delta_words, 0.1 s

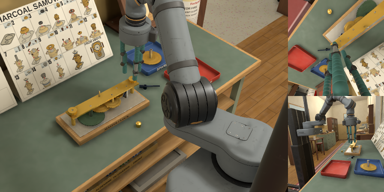R 10 890 1094, 0 100 0, -71 0 -70, 42. Base. Camera 1017, 4 67 74, 100 -5 0

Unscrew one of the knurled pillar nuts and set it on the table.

R right 0 cw 2 B500500500
